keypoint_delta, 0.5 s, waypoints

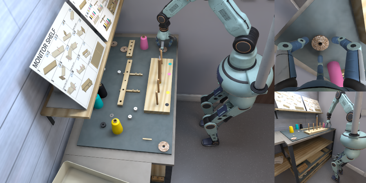R 101 1146 1280, 0 100 0, -96 0 -29, 72, tips 0 -44 146, 38 21 146, -38 22 147. Base. Camera 2053, -6 79 61, 100 8 0

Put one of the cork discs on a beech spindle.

R499516501499501501499500501t500500500i500500500m500500500
